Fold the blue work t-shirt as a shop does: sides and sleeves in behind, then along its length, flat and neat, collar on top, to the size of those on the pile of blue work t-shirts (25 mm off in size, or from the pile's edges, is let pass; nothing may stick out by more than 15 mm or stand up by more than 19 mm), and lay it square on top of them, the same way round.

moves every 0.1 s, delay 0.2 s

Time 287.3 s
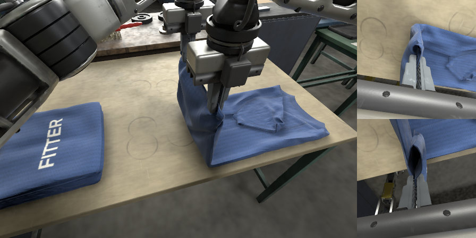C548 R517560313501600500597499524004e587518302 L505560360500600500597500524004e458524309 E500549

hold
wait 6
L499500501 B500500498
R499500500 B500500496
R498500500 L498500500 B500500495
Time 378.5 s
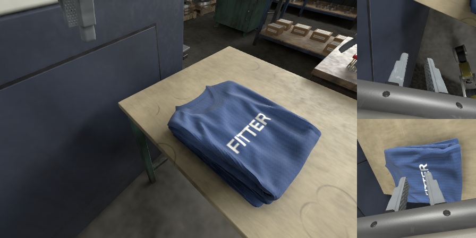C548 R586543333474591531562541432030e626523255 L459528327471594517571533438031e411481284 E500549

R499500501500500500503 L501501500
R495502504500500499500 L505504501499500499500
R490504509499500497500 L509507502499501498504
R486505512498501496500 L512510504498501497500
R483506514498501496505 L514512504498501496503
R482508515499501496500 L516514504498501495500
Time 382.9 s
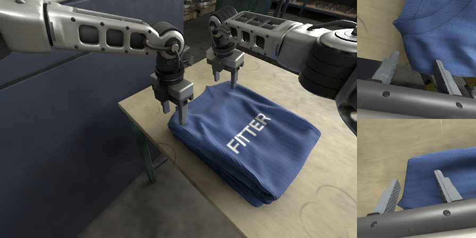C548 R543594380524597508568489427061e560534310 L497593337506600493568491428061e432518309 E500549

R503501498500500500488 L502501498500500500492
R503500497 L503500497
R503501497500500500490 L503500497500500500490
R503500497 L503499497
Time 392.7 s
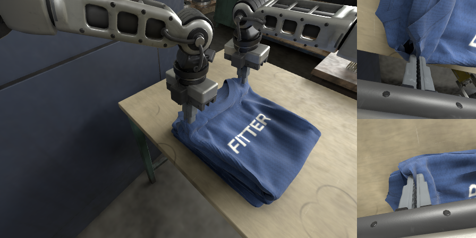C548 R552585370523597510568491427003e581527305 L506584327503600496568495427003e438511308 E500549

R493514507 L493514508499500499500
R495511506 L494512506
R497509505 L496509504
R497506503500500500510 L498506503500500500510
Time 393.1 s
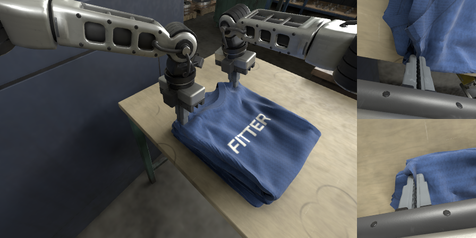C548 R548592374525597508568488427003e572531308 L502591331505600494568492427003e435516309 E500549

R498503503500500500507 L498503502500500500508
R498501503500500500513 L498501502500500500509
R497500503 L497500503
R496500504500500500511 L496500504500500500512
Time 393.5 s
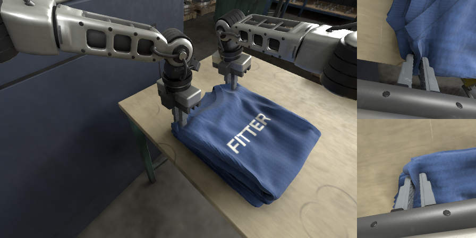C548 R547595376525597508568488427011e568533309 L501594333506600493568491427013e434518309 E500549

R495500504 L496499504
R495500504500500500511 L496499504500500500511
R496500504 L496499505
R496500505500500500511 L496500505500500500511
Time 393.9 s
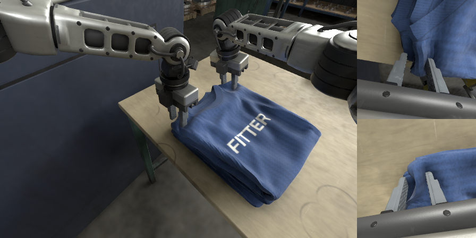C548 R546595377525597508568488427033e564533309 L499594334506600493568491427034e433518309 E500549

R496500505 L496500505
R496500504 L496500504
R497497503 L497497503
R497493502 L498493502
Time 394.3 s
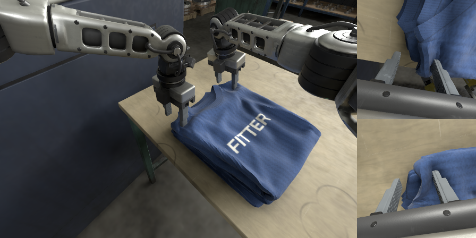C548 R544595379525597507568488427055e559534310 L497594336505600493568491427055e432519309 E500549

R497489502 L498489502
R497487502 L497487502
R497486502 L496486502
R497486502 L497486502
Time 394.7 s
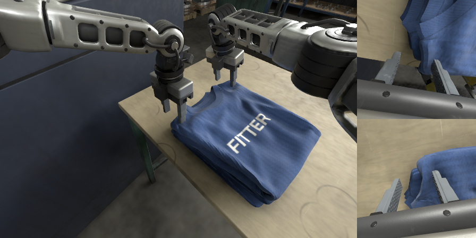C548 R542592381525597507568488427055e556532310 L496591338506600493568491427055e431517309 E500549

R498488502 L497488501
R498491501 L498491501
R499494501 L499494501
hold
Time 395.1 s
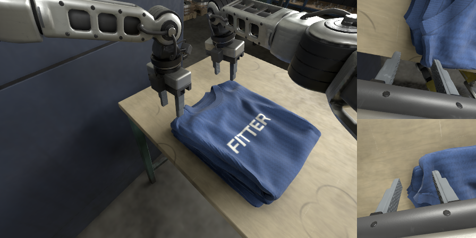C548 R541586381525597507568488427055e554530310 L495585338506600493568491427055e430515308 E500549

R500500500
hold
R500500500500500500497 L500501500500500500497
R502501497500500501500 L504501498500499500500
R503501493501501502494 L508502496501497501495
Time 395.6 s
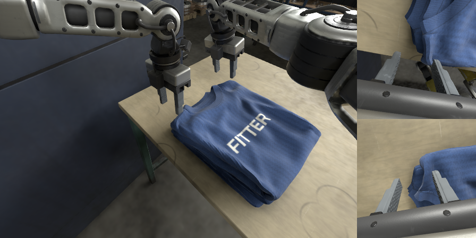C548 R541585382525597508568488427055e553529310 L494584339506600493568491427055e430514308 E500549

R505502490502502503500 L512503495502496502500
R505504489502503504496 L513505495502495502496
R504506491502503504500 L510507495502495502500
R503508494502502503500 L506509497501495501500
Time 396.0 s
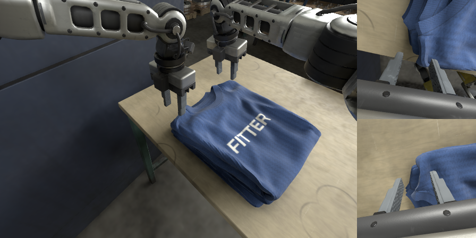C548 R542585379523597509567491426048e562529310 L497585337504600495571493430047e432514308 E500549

R502510498501501502500 L503511499501497501500
R502513501500501501500 L500513500
R502513502 L500513500e503504501
R502512501500500500497 L500512500e503503501
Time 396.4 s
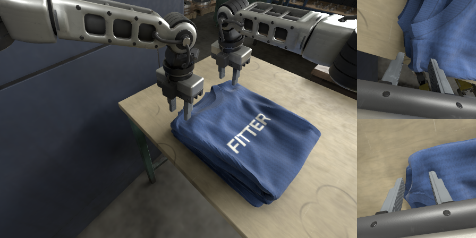C548 R543589376519598511565496424044e570530309 L501589336502600497575497434043e436514309 E500549

R502507501500500500497 L500507500
R501503501
R499501500500500500497
L500500500500500500492
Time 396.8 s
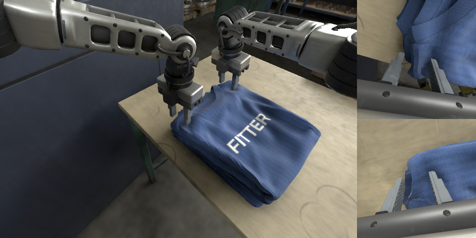C548 R544594377518598511564496423044e570533309 L501593336502600497576497435043e437516309 E500549

hold
R501500500500500500494
L500500499
hold
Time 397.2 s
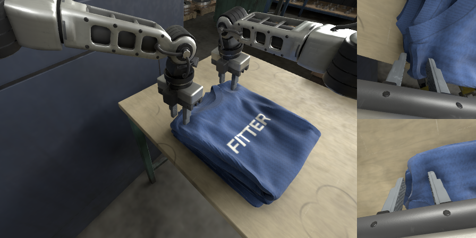C548 R544594377518598511564496423041e569533309 L501593336502600498576497435035e437516309 E500549

hold
R500500500500500500493 L500500501500500500493
L500500500
R500500499 L501500499
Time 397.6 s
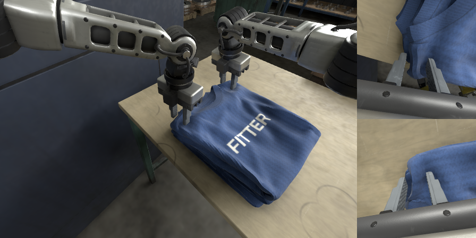C548 R544594377518598511564496423035e570533309 L501593335502600498576497435035e437516309 E500549

R500500499500500500493 L501500499500500500490
L501500500500500500490
R501499500 L500500500
hold
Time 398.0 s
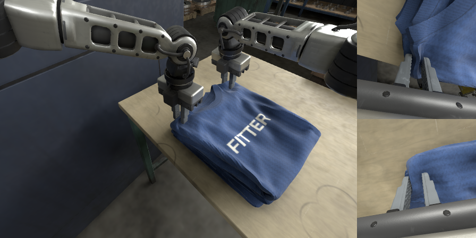C548 R544594377518598511564496423021e570533308 L501593335502600497576497435018e437516309 E500549

R500500500500500500492 L500500499500500500495
hold
R500500499
hold
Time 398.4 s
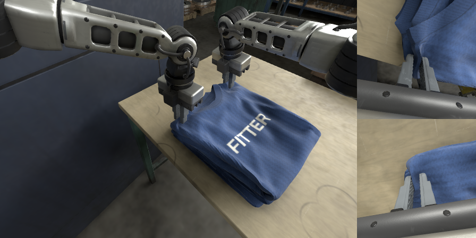C548 R545594377518598511564496423013e570533308 L501593335502600497576497435013e437516309 E500549

hold
R500500500500500500495 L500500500500500500495
L501500500
R500500500500500500495 L501500499500500500495
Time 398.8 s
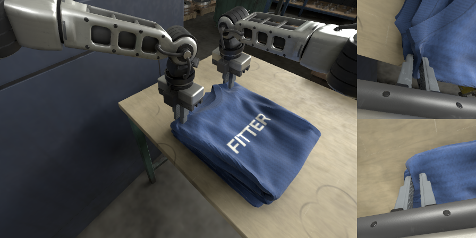C548 R545594376518598511564496423013e571533308 L501593335502600497576497435013e437516309 E500549

hold
hold
L500500500
hold
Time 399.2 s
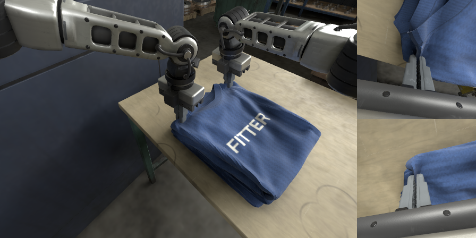C548 R545594376518598511564496423003e571533308 L501593335502600497576497435003e437516309 E500549

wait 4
R501497499 L500496500
R501493499 L500492499
R501489499501500501500 L501490499
R501487499 L501488499501500501500
R502487498 L502487498
R502487497500500500500 L503486496
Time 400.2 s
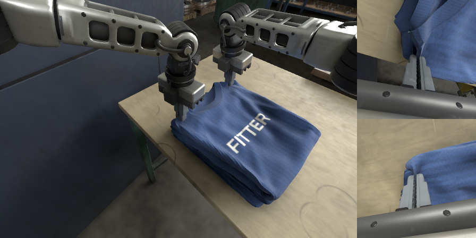C548 R545591376518598511564497424003e572531308 L501591335502600497576497435003e437514309 E500549

R504486495501500501500 L504486495501500501500
R506486493 L506486494
R508488491 L508488491
R509489490 L509489490
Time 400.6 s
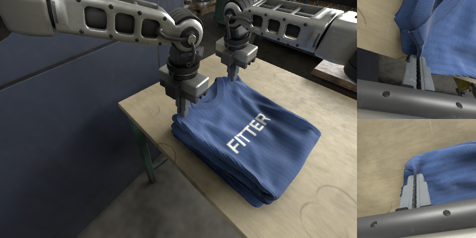C548 R546585375517598512564499423003e576528307 L503584333501600499576499435003e437511308 E500549

R510489489 L510490489
R510491489500500501500 L510491489
R509494490 L509493490501500501500
R508495492500500500500 L507495492
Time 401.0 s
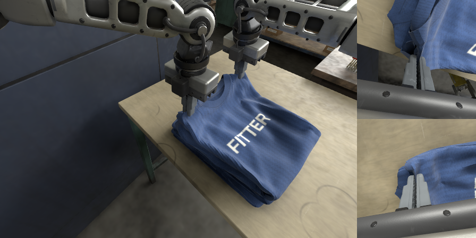C548 R550580370517598513564499423003e583526304 L507579329501600499576499435003e439508308 E500549

R504497495 L504498495
hold
hold
hold
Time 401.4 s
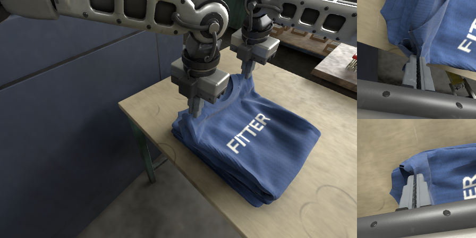C548 R553577367516598513564500423003e588525302 L510577325500600500576500435003e442506307 E500549

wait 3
R502497498 L502497498
R505493496 L504493496
R506491495500500501500 L505491494501500499500
R506491494 L506490494
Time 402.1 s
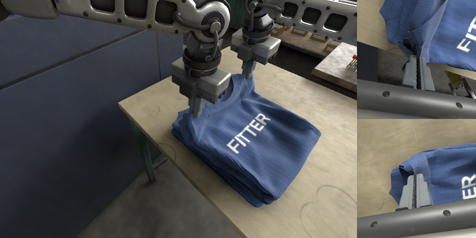C548 R554577366516598513564500423003e589524302 L510576325500600500576500435003e442505307 E500549

R507489493 L506490494
R508488493 L507489493501501500500
R508488492500500501500 L509488492
R508487491 L510487491501501499500
